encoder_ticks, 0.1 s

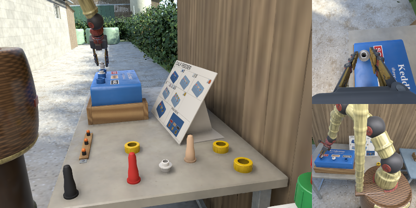R joints -46 41 21 88 92 20 59, 479 600 1004, 8 57 -81, 99 -15 -1, 40. Torso joints 406. Camera 381 -933 1197, 25 92 -29, 96 -27 -4
1526,2514,2290,3050,3089,2275,2714,40,406

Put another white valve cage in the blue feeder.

1525,2516,2297,3042,3101,2275,2703,34,406
